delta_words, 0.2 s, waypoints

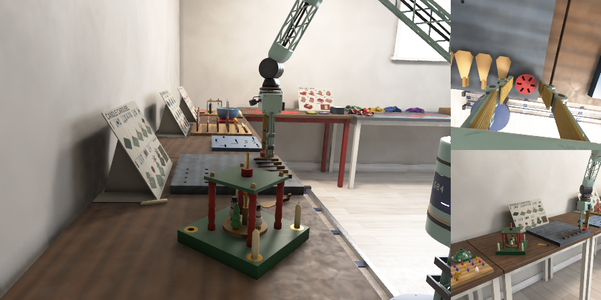R 189 315 1393, 0 100 -1, -5 1 100, 76. Camera 381, 1 22 97, 100 -3 0

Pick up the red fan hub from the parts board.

R down 3 tipaway 0
